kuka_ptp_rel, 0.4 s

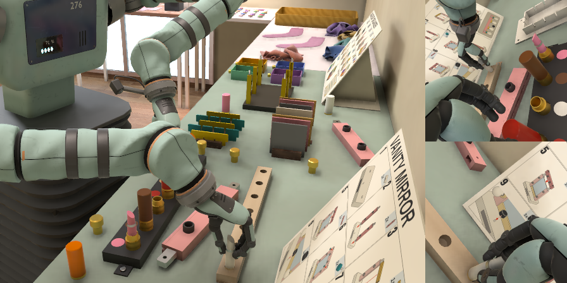R joints 63 43 -57 80 68 -61 45, 622 -136 57, 0 0 -100, 91 41 0, 9, tips 13 29 105, 20 50 105, 6 50 105. L joints 102 36 -101 123 62 -75 123, 407 -27 117, -1 -3 -100, -90 43 0, 32, tips 13 -17 105, 20 -61 105, 6 -61 105. Torso joints 221. Base. Camera 889 -613 513, -48 76 -43, 84 54 1

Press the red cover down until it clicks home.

R: GRIP(0.0)
L: PTP_REL {A1 -0.17, A2 -0.13, A3 -0.05, A4 -0.08, A5 -0.18, A6 -0.07, A7 0.09}
L: GRIP(18.7)
L: SET_thumb({thumb_x -0.2, thumb_y -7.6, thumb_z -1.0})
L: SET_index({index_x 0.0, index_y 5.9, index_z 0.1})
L: SET_middle({middle_x 0.0, middle_y 7.0, middle_z 0.1})
